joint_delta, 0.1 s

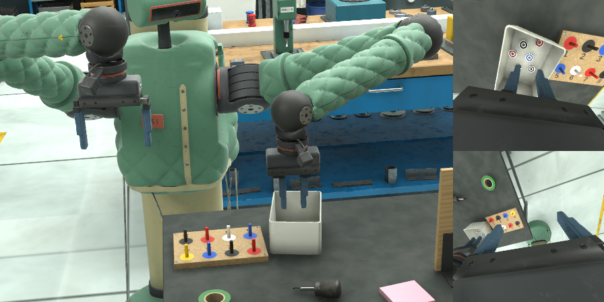R joints 122 20 -103 72 119 -98 51, 864 -25 313, 0 0 -100, 0 -100 0, 110. L joints 129 54 -124 111 -70 82 -131, 714 320 97, 0 0 -100, 0 -100 0, 32. Torso joints 474. Camera 2144 209 778, -93 -2 -36, 0 100 -5

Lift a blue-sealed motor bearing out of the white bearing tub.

R500501500502500501501500 L473498488506474467507500 T501
